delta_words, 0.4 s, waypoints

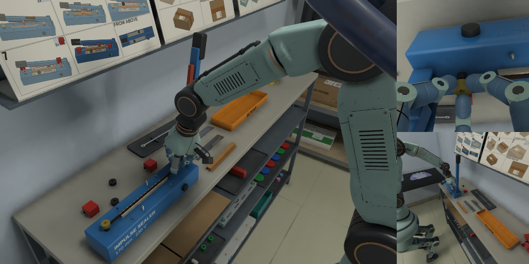R -55 559 650, -21 96 21, -94 -14 -30, 12, tips 0 -15 146, 13 4 144, -11 7 143. Base. Camera 1489, 1 57 82, 100 -1 0

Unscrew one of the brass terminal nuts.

R left 2 down 2 away 1 tipaway 0 open 7t500497500i503502500m496503501 B500500500
